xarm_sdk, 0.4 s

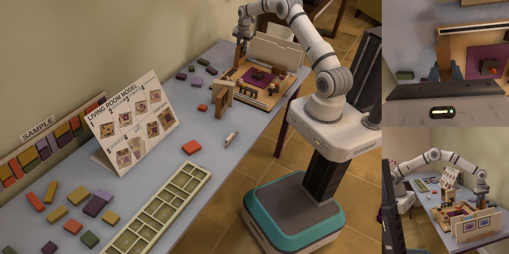R 33 -701 110, 0 0 -100, -49 87 0, 26. Base. Camera 1087 750 1102, -33 -66 -68, -90 44 1
arm.set_servo_cartesian([32.6, -701.3, 110.3, -180.0, 0.0, -150.8])
arm.set_gripper_position(199)
base.move(0.0, 0.0, 0.0)

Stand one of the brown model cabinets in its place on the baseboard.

arm.set_servo_cartesian([33.1, -700.6, 108.0, -180.0, 0.0, -150.8])
arm.set_gripper_position(291)
base.move(-0.2, 0.0, 0.0)
